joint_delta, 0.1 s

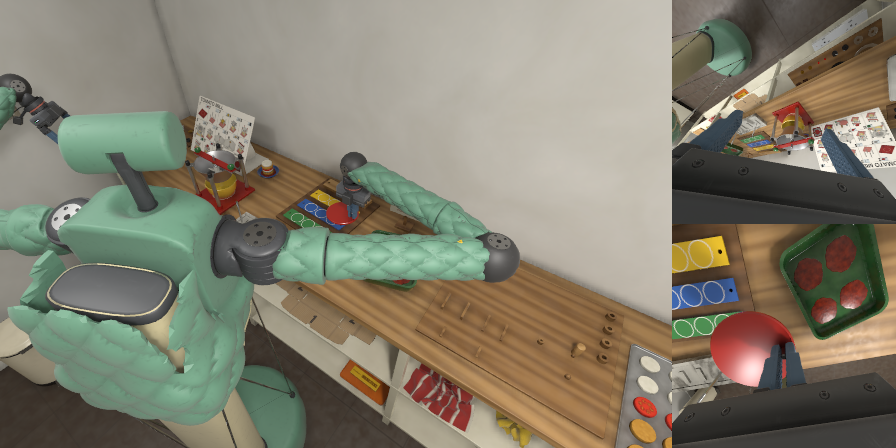R joints 93 87 -94 139 -91 89 77, 476 -406 231, 0 0 -100, -42 -91 0, 7. L joints 109 99 -88 110 117 -97 -56, 519 640 422, 12 -41 -91, 96 29 0, 110. Torso joints 760. Base. Camera -454 -516 1098, 70 13 -70, 17 -99 -1

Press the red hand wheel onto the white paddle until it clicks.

R520426491496513496571493 L499501502500501500500500 B500500500
